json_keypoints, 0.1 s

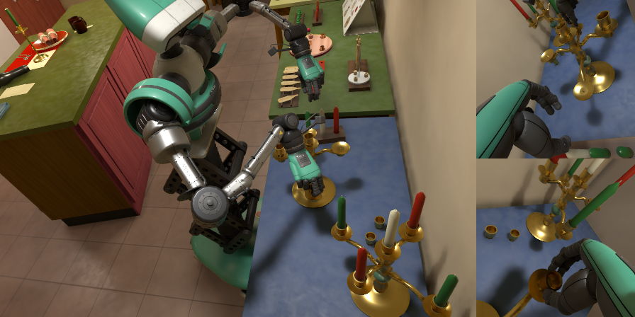R 427 -213 202, 2 2 -100, 52 -85 -1, 25, tips 15 26 124, 23 67 125, 6 65 125, -10 43 56, -22 42 51. L 398 166 274, 0 1 -100, -50 87 1, 42, tips 16 -18 124, 23 -75 125, 6 -75 125, -10 -40 66, -21 -39 60. Base. Camera 503 -861 1022, -29 65 -70, 96 20 -22
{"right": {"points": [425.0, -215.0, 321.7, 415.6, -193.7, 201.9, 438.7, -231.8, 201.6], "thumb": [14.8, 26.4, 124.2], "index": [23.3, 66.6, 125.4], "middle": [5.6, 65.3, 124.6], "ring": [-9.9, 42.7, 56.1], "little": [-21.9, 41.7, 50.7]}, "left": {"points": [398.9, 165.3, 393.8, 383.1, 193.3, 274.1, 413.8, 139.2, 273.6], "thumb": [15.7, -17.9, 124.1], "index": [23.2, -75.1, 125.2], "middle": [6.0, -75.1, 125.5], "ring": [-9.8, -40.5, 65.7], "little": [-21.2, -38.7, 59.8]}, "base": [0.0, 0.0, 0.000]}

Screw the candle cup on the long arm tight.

{"right": {"points": [425.3, -215.2, 321.4, 413.0, -195.4, 201.4, 441.6, -232.3, 201.4], "thumb": [14.7, 26.3, 123.9], "index": [23.3, 68.6, 125.4], "middle": [5.6, 67.3, 124.6], "ring": [-10.0, 42.9, 56.1], "little": [-21.6, 41.8, 50.5]}, "left": {"points": [398.8, 164.8, 393.8, 383.0, 192.9, 274.1, 413.7, 138.8, 273.5], "thumb": [15.7, -17.7, 124.0], "index": [23.1, -75.6, 125.2], "ring": [-9.9, -40.6, 65.3], "little": [-20.9, -38.7, 59.9]}}
